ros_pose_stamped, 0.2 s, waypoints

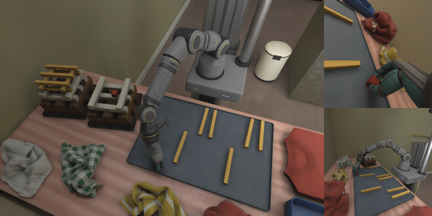R 625 -83 29, 0 0 -100, 83 55 0, 19, tips 13 24 104, 18 55 105, 3 55 105. Base. Camera 904 56 790, -56 -23 -80, -34 94 -3
pose: {position: {x: 0.6254, y: -0.0829, z: 0.0285}, orientation: {x: -0.473, y: -0.881, z: -0.001, w: 0.000}}
gripper: {position: 0.0189}
thumb: {thumb_x: 0.0131, thumb_y: 0.0235, thumb_z: 0.1040}
index: {index_x: 0.0179, index_y: 0.0553, index_z: 0.1047}
middle: {middle_x: 0.0033, middle_y: 0.0547, middle_z: 0.1052}
base: {forward: 0.0000, left: 0.0000, turn_left: 0.000}

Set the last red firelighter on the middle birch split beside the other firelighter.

pose: {position: {x: 0.6254, y: -0.0829, z: 0.0286}, orientation: {x: -0.473, y: -0.881, z: -0.001, w: 0.000}}
gripper: {position: 0.0030}
thumb: {thumb_x: 0.0161, thumb_y: 0.0515, thumb_z: 0.0920}
index: {index_x: 0.0168, index_y: 0.0369, index_z: 0.0970}
middle: {middle_x: 0.0041, middle_y: 0.0439, middle_z: 0.1005}
base: {forward: -0.0001, left: -0.0001, turn_left: 0.000}
